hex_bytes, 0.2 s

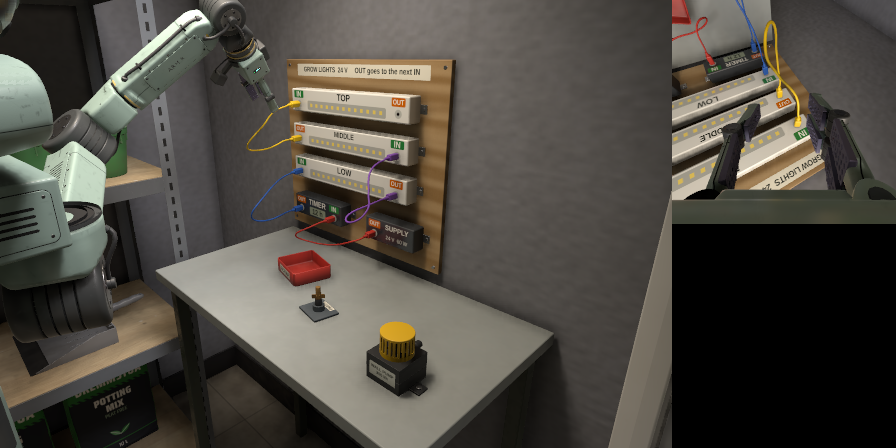R -170 103 1122, 17 71 68, -61 -47 64, 56. Base. Camera 1323, -1 35 94, 100 2 0

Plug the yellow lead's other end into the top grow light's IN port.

8657EB7617E984380F545800800800
